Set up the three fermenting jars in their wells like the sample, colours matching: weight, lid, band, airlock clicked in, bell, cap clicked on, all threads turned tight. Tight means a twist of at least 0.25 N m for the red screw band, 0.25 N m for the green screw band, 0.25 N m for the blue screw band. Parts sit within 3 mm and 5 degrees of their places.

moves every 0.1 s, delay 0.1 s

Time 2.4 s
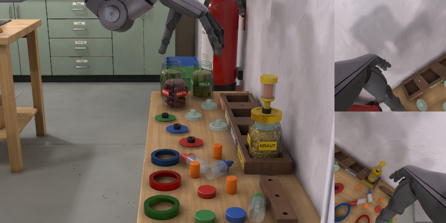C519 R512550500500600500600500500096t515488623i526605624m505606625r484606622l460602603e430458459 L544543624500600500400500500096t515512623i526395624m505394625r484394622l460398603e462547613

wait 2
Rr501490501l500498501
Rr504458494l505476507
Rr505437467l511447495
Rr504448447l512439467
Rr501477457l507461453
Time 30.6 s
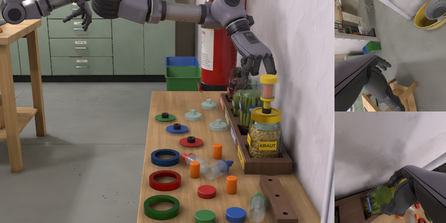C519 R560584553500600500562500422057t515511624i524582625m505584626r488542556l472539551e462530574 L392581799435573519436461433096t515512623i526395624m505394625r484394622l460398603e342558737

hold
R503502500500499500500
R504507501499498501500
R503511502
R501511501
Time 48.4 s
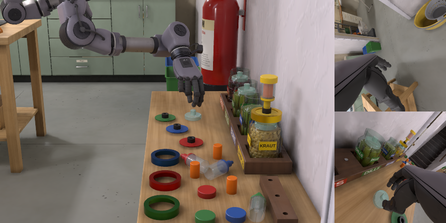C519 R520612600502600493534493406037t515521624i523573626m505572625r489541566l473538560e432559604 L393581799435573519436461433096t515512623i526395624m505394625r484394622l460398603e342558737

hold
hold
hold
R500510500t500503500i500496500m500497500
R500519500t500506500i499492500m500493500
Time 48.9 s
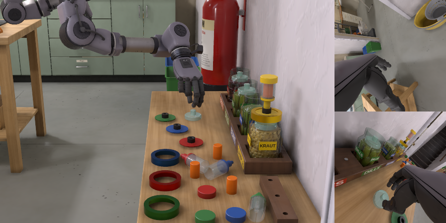C519 R521612600502600493534493406037t515521624i523573626m505572625r489541566l473538560e432559604 L393581799435573519436461433096t515512623i526395624m505394625r484394622l460398603e342558737

R500519501t500509500i499490500m500491500
R501511500t500510500i499492500m500489500
Rt500509500i499494499m500495500
R500501500t500502500i500496499m500495500
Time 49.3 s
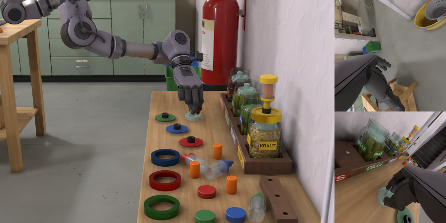C519 R521619600502600493534493406019t515529624i522563626m505563625r489541566l473538560e433559606 L393581799435573519436461433096t515512623i526395624m505394625r484394622l460398603e342558737

Rt501498500i500499500m500499500
Rt502516494i499491497m500490496r500500499l500500499
Rt505535484i499482493m500483491r500500497l500500497
Rt505537481i498481492m500482490
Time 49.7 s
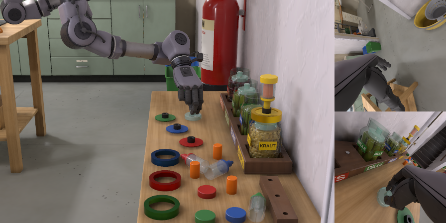C519 R521619600502600493534493406011t515533623i521559625m505559625r489541565l473538559e432559606 L393581799435573519436461433096t515512623i526395624m505394625r484394622l460398603e342558737

Ri498481492m500482490r500500497
R500498500t504531485i499483493m500483491r500500497l500500498
R500488500t502524490i499486494m500486493l500500498
R502475497t502520492i499488495m500488494r500500497l500500498
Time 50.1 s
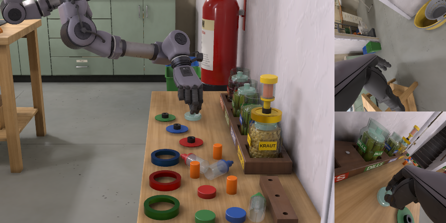C519 R521619600502600493534493406008t516535623i521558625m505559625r489541562l473538556e432559606 L393581799435573519436461433096t515512623i526395624m505394625r484394622l460398603e342558737

R512462486500501500500t501517493i499489496m500490495l500500498
R522454474t501517494i499490497r500501497l500501498
R531451464500501500500t501518493r500501497l500501498
R534456460500501500500t502520493i499489496m500489495l500501498
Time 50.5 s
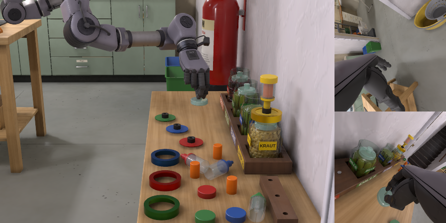C519 R525605595503600493533493406009t515534623i521558625m505559625r488541559l473538554e437556598 L393581799435573519436461433096t515512623i526395624m505394625r484394622l460398603e342558737

R537460458500501500500t502521492r500501498l500501498
R539461455
R541465454l500501499
R541472454
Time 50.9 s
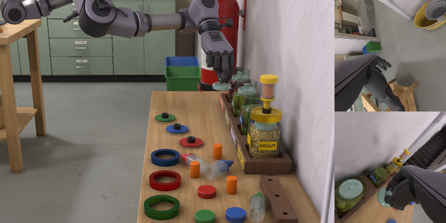C519 R542586575502600494532493406009t514534623i521557625m505559625r488542556l472539551e451544584 L393581799435574519436461433096t515512623i526395624m505394625r484394622l460398603e342558737

R539485457
R535498461499499500500t503520493i499490496r500501500
R525507471499498500500
R516509481
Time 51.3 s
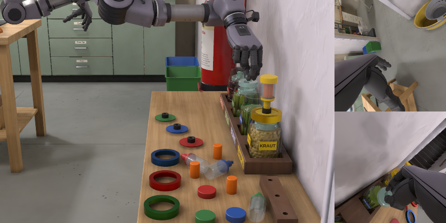C519 R558581557501600494533494406009t514534623i521557625m505559625r488543555l472540551e464535583 L393581799435574519436461433096t515512623i526395624m505394625r484394622l460398603e342558737

R507507491
R503504498
hold
hold
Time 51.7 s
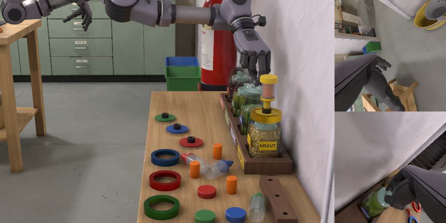C519 R561583554502600493534493406009t515534624i521557625m505558625r488543555l472540551e469534586 L393581799435573519436461433096t515512623i526395624m505394625r484394622l460398603e342558737

R500504500500500499500t503519493i499491496m500490495
R501508500499500498500m500490496
R501511500
R501512500t502521492i499489496m500489495
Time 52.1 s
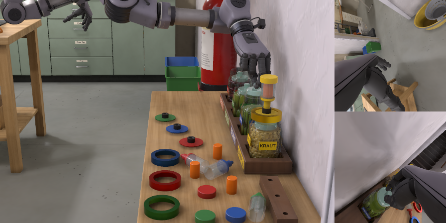C519 R561585554504600492534492406010t515534623i521558625m505558625r488543555l472540551e468535586 L393581799435573519436461433096t515512623i526395624m505394625r484394622l460398603e342558737

R500513500t503522492
R500514500499500500500
R499514502495500498500t503521492
R500512503492500497500
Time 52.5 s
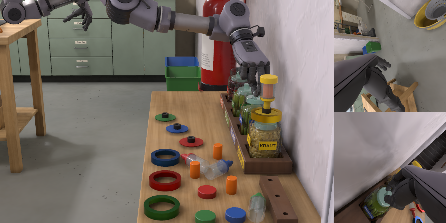C519 R561591554504600491534490406009t515534623i521558625m505558625r488543555l472540551e469536589 L393581799435573519436461433096t515512623i526395624m505394625r484394622l460398603e342558737

R499509502493500498500t502519493i499490496m500490495
R500503501497500499500
hold
hold
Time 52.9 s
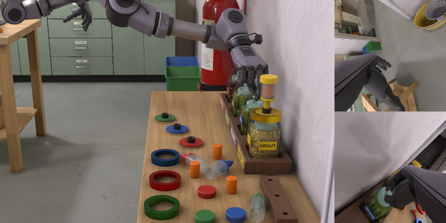C519 R561593554506598484533482407009t515534623i521558625m505559625r488543555l472540551e468539593 L393581799435573519436461433096t515512623i526395624m505394625r484394622l460398603e342558737

Rt502514496i499493498m500493497
R500500500500499500500t501505499i500497499m500497499
Rt500499500i500501500m500501500
hold
Rt500499500
